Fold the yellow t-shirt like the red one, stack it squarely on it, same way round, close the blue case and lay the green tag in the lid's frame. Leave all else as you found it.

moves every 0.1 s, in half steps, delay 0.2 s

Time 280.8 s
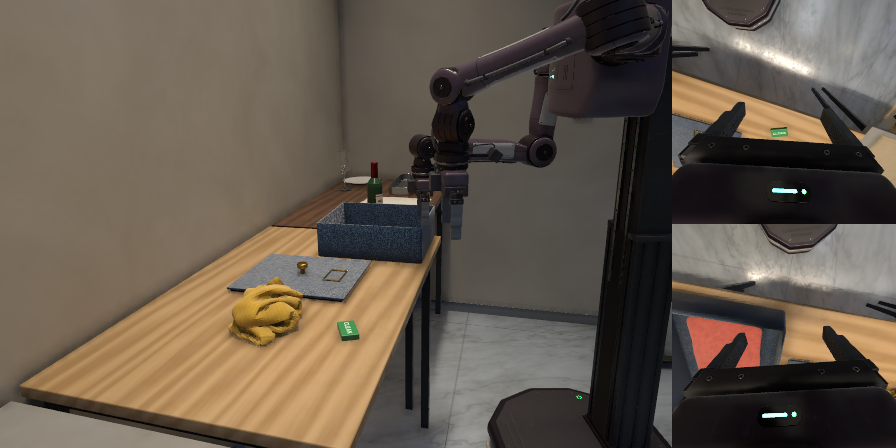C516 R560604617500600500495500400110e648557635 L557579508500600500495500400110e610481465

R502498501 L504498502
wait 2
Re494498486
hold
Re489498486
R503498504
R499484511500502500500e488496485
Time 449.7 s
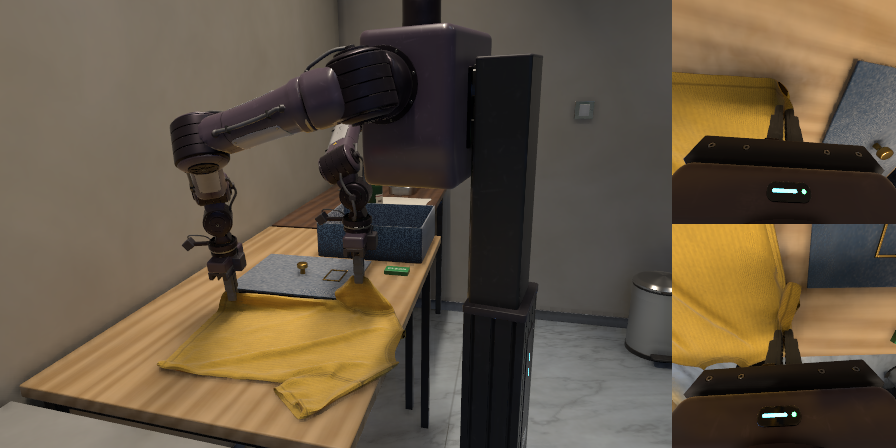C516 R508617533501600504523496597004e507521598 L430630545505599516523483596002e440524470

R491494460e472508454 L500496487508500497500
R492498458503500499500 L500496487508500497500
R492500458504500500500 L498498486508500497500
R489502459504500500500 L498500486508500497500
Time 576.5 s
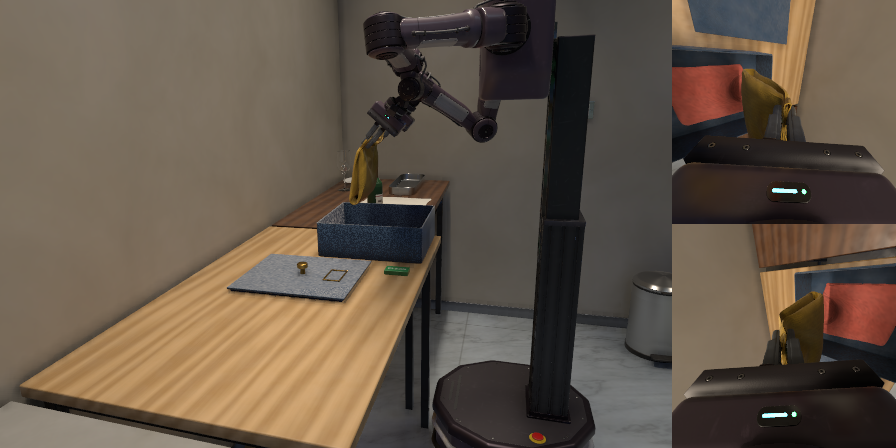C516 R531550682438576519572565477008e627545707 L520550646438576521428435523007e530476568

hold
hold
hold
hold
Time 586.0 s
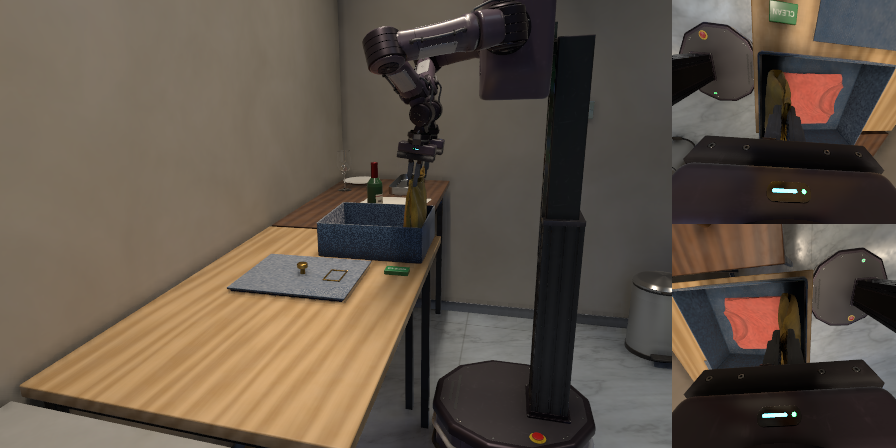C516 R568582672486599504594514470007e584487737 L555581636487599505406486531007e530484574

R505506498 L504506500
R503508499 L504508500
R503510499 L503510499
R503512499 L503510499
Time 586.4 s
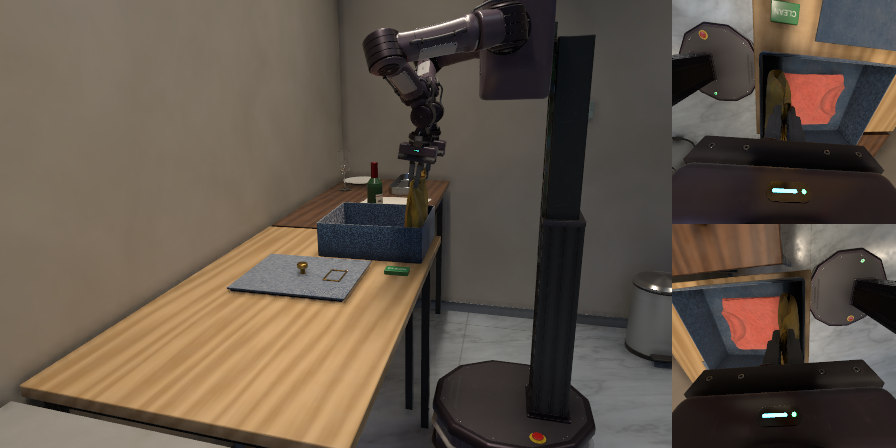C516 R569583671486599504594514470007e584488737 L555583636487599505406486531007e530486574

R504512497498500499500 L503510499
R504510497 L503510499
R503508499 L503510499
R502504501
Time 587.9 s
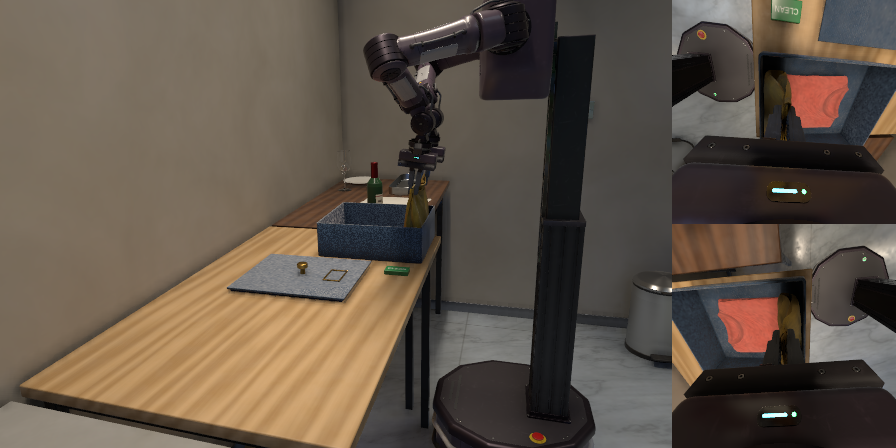C516 R568588671487599503594514469007e585490737 L555588636487599505406486531007e531489574

R490508502500500500500 L492510503498500499500
R487508503499500497500 L490510502
R484508505 L489508504499500497500
R481508506499500497500 L484508505500500496500
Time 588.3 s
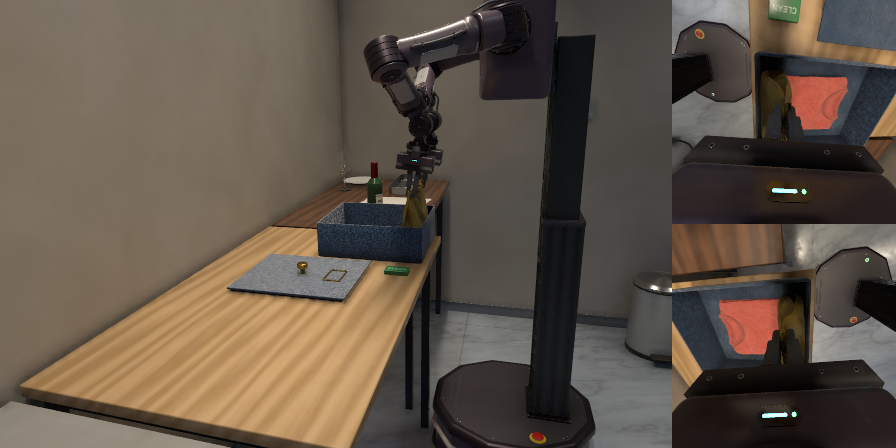C516 R566590672487599503594514469007e585491737 L553591637487599504406487530007e531489575

R479508505499500497500 L480508508500500496500
R477508506499500497500e495494497 L477508506499500497500
R476510508497500496500 L476508508499500497500
R474510511499500497500 L475508510499500497500e498496508
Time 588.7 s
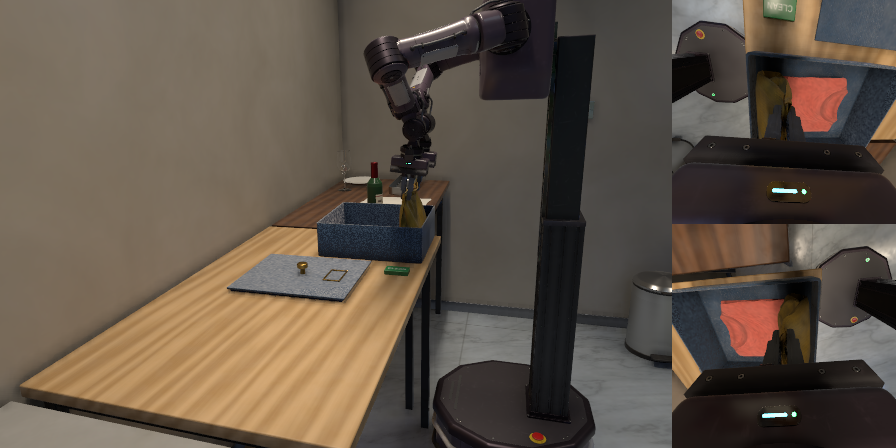C516 R561593674489599503594512469007e584491736 L549593638490599504405489530007e531490574

R475510510500500496500 L475510510497500496500e497496510
R476510508498500495500 L474510507498500495500e500500509
R476512508498500495500 L475512505498500495500e500502509
R474512507498500495500 L474514507498500495500
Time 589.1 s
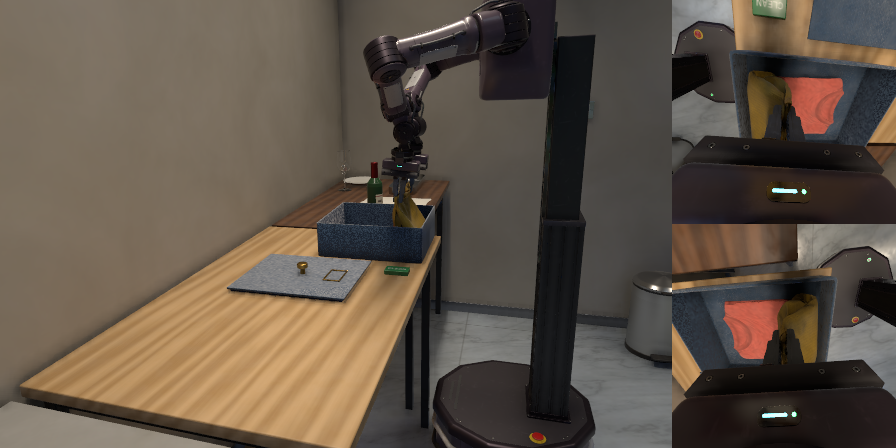C516 R555595676492600502595509469007e584491735 L543595640492600503405492530007e531489576

R474512507498500495500 L476514508498500495500
R475514510498500495500 L476514508498500495500
R475516510498500495500 L476514508498500495500
R476514508498500495500 L476514508498500495500
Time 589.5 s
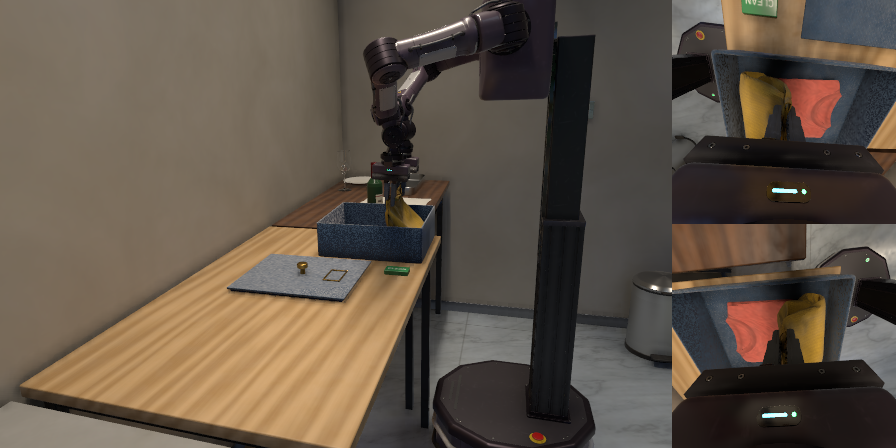C516 R549598678496600501595504469007e582492733 L537598642496600501405496531007e531491579

R477514506498500495500 L477514506500500496500
R478516507498500495500 L477514506500500496500
R478516507498500495500 L478516507498500495500
R478514507498500495500 L481516506498500495500
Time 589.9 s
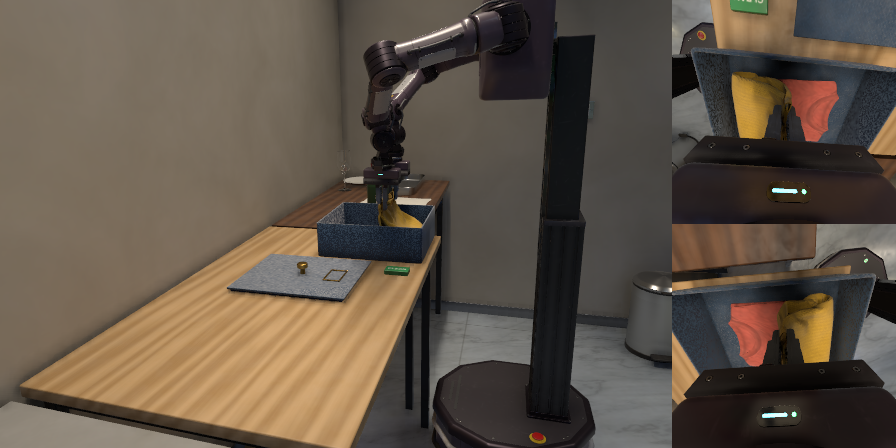C516 R543602680500600500595500469007e580494730 L531602644500600500405500531007e531492581

R481514506498500495500 L481514506498500495500
R483514507497500496500 L481514506498498495500
R483514507497500496500 L484514505498500495500
R486514506498500495500 L487514504498500495500
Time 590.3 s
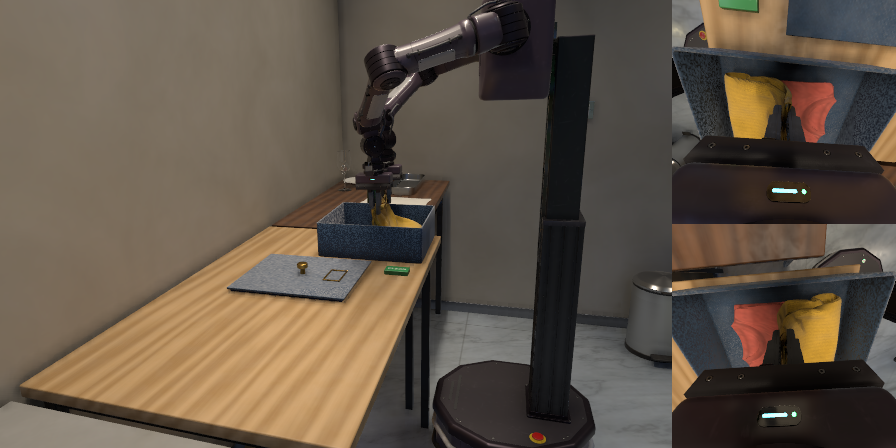C516 R538606681504600498595496469007e579496726 L526606645504600499405504531007e532495586

R487514504498500495500 L487514504498500495500
R487512504 L487512503
R488512505499500497500 L487512503499500497500
R490510502500500496500 L490510502499500497500
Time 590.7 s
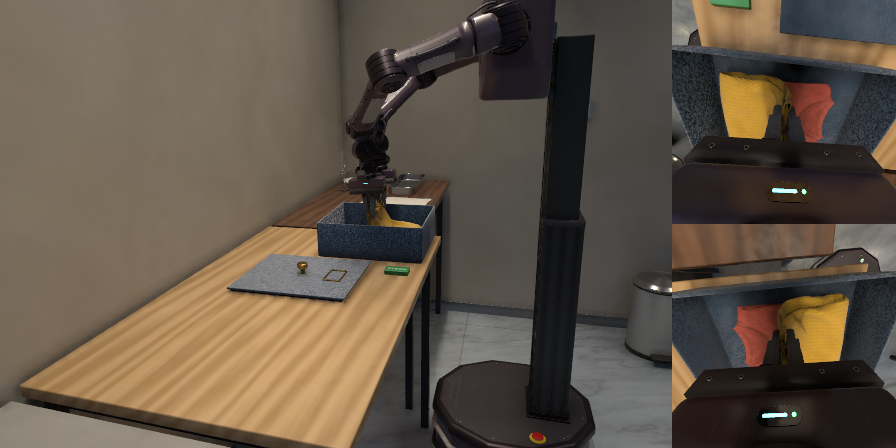C516 R534609683507600497595492469007e577498722 L522609647508600498405509530007e533497590

R495506502 L495506502499500497500
hold
hold
hold
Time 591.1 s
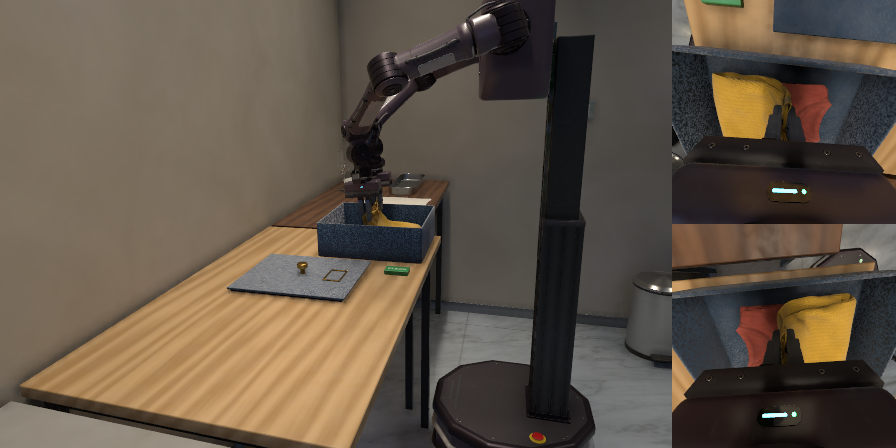C516 R531612683510599497595490469007e576499719 L520612647510599497405510530007e534498593

hold
hold
hold
Le504510504
Le510526494
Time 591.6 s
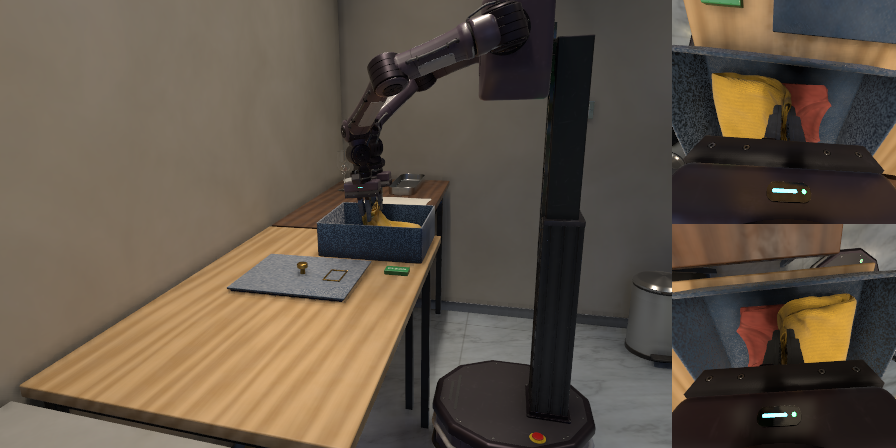C516 R532611683509600497595490469007e576499719 L520612647510599497405510530007e534498593

Le515542488
Le517542488
Le517540493
R503498499498500499500 Le521540495
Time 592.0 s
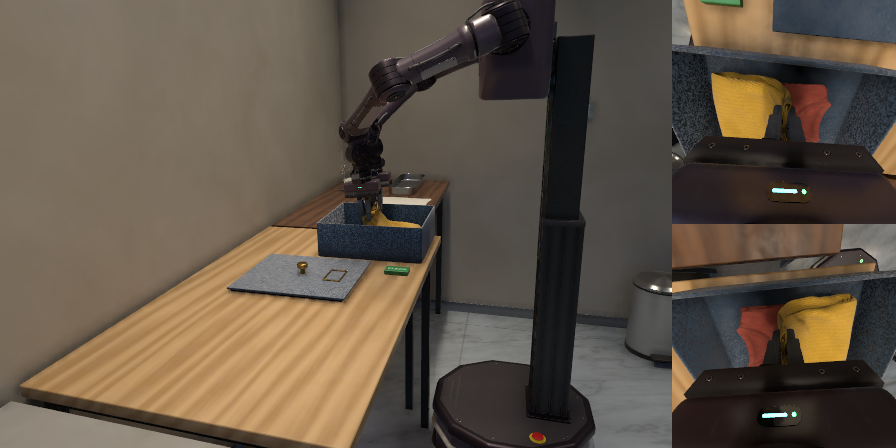C516 R532611683509600497595490469007e576499719 L520611647510599497405510530007e537505589

Le521538497
Le522536500
Le524536501
Le525536504
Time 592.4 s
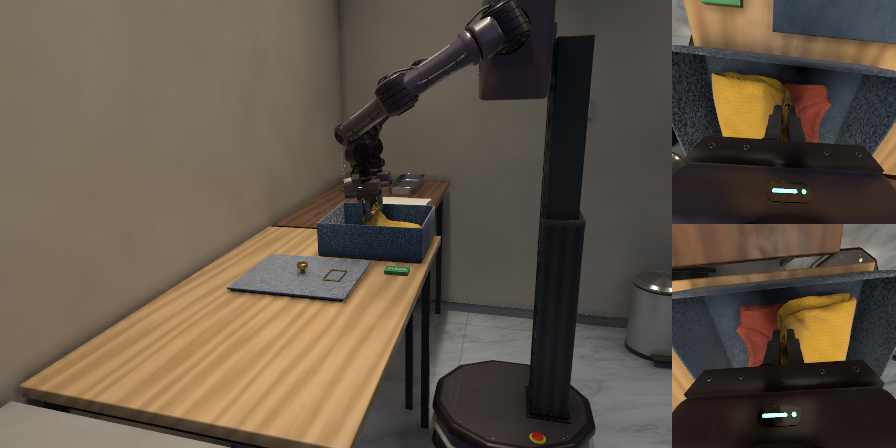C516 R531611683510599496595490469007e576499719 L520611647510599497405510530007e541514587

Le526534506
Le527532509
Le529530510
Le528528512
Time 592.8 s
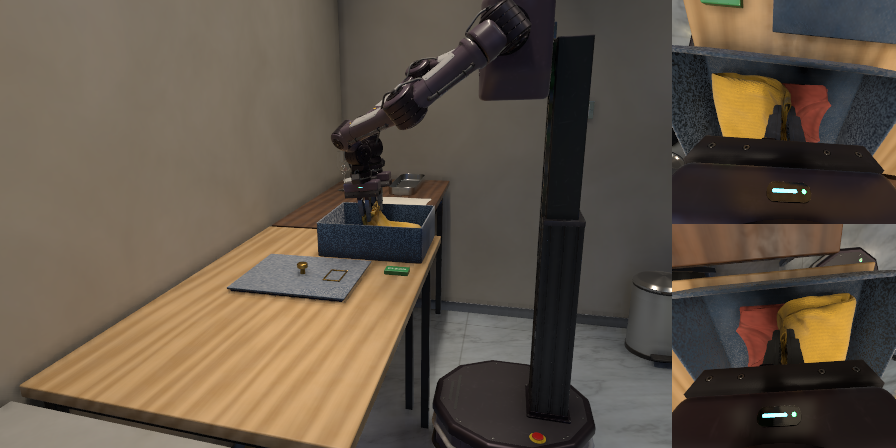C516 R532611683510599496595490469007e576499719 L520611647510599497405510530007e547522587

Le527526514
Le529526514
Le530526515
Le529524517
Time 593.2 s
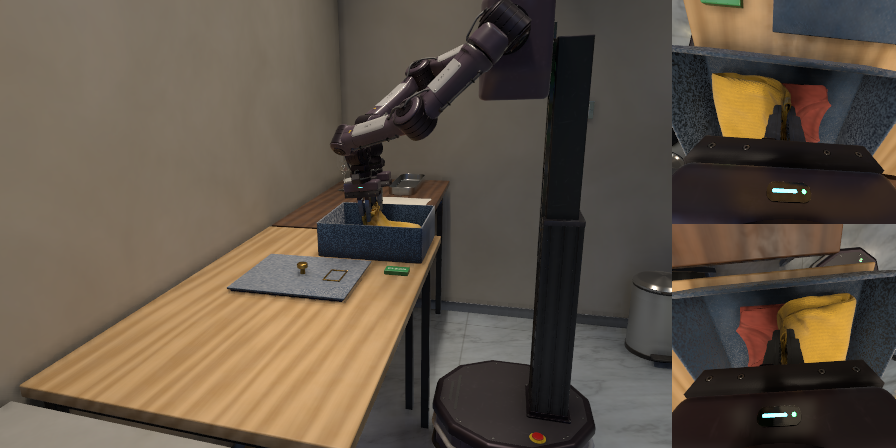C516 R532611683510599496595490469007e576499719 L520611647510599497405510530007e554528588

Le531520518
L504498500e533520519
Le532520516
Le532518516
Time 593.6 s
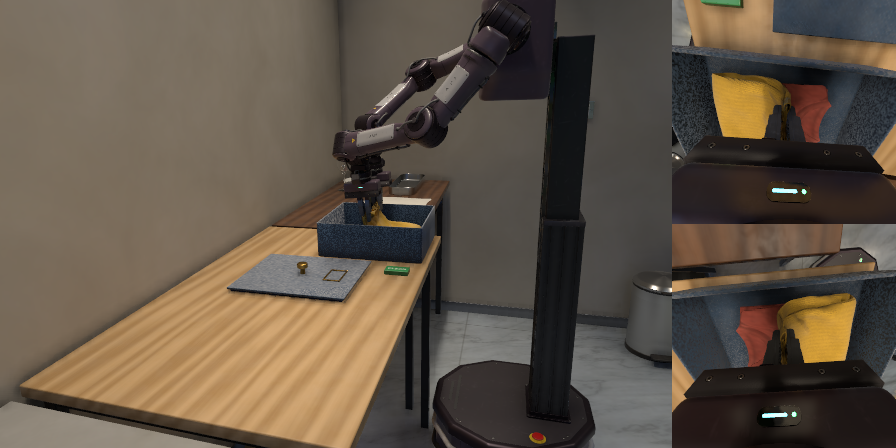C516 R531611683510599496595490469007e576499719 L520611647510599497405511530007e561534591

Le532516516
R499502502 L500502500498500499500
R496506503499500497500 L496506500499500497500
R492510503498500495500 L489506504499500497500
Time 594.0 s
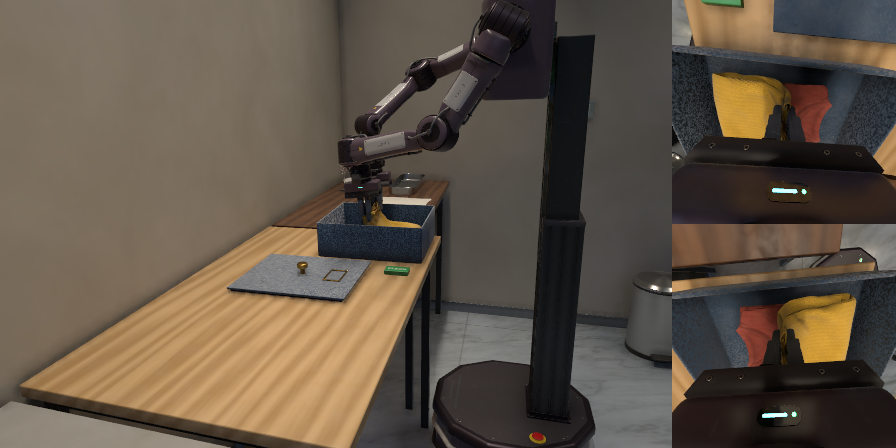C516 R531611683510599496595490469007e576499719 L520612647510599497405511530007e568538594

R490510502498500495500 L489510504500500496500
R491512504498500495500 L491510504500500496500
R491512504 L491510504498500495500
R492510503498500495500 L491510504498500495500
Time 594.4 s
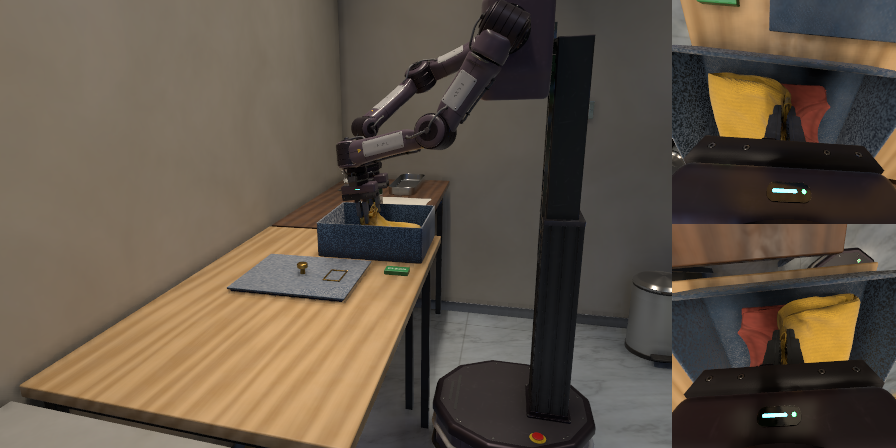C516 R529614684513599495594486469007e574501713 L517614648513599497406514530007e564535595

R492510503498500495500 L491510504500500496500
R492512503498500495500 L492510503500500496500
R494512504 L493510501497500496500
R496510503499500497500 L493508501497500496500
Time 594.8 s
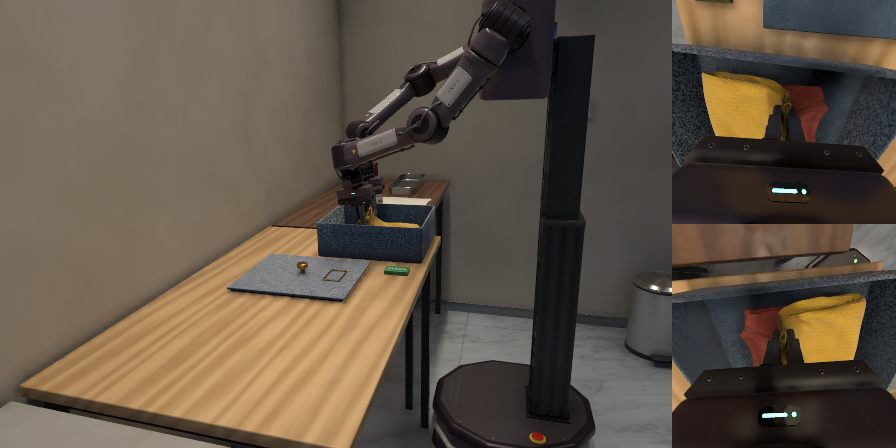C516 R526617685517598494594482470007e573504704 L515617649517598496406518530007e559531599

R496508503499500497500 L495508502
R498508504500500496500e504522426 L496508503499500497500
R500504500499500497500e508524435 L497506501499500497500
R496500498e510520458 L498504499499500497500
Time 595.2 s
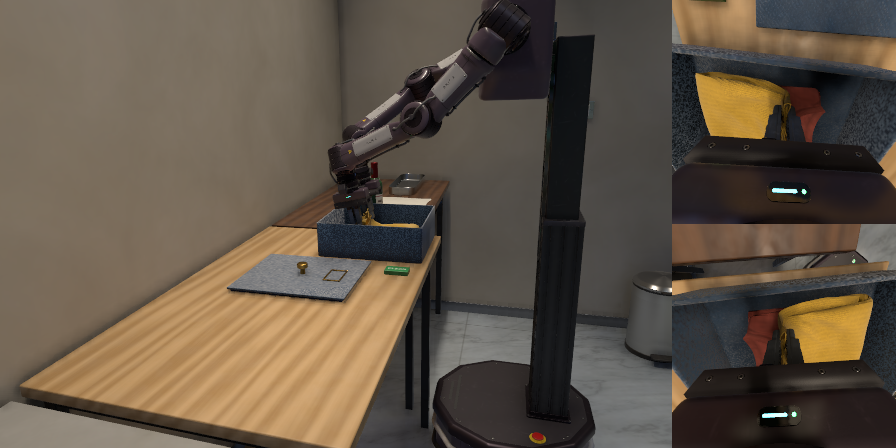C516 R524620686519598493593479470007e573509692 L513620650520598494407520530007e556527602

R502502501499500497500 L500504500499500497500
L502500501
hold
hold
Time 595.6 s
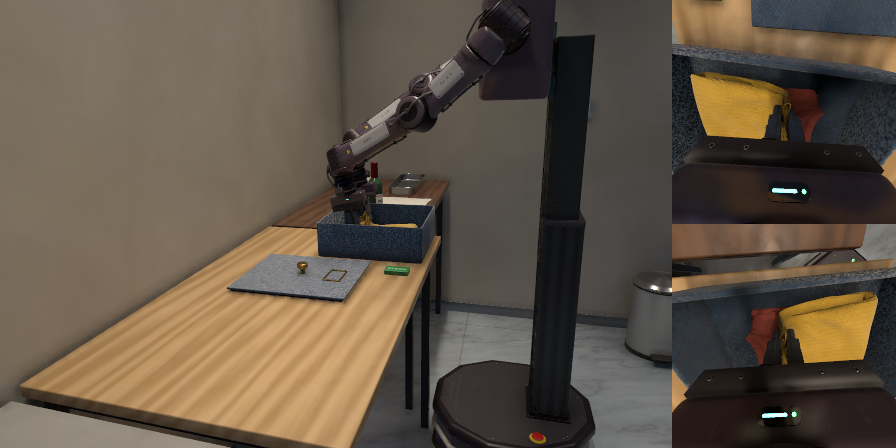C516 R522622686522597492593477470007e574511686 L511622650522597494407523530007e554524605

hold
hold
hold
hold
L506496496
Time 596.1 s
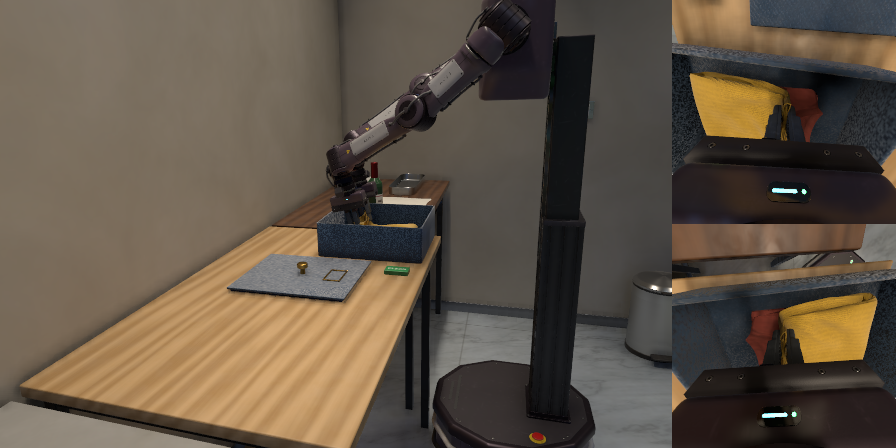C516 R523622686521597492593477470007e574511686 L511622650522597494407522530007e554524605

hold
hold
L505494498
hold
hold
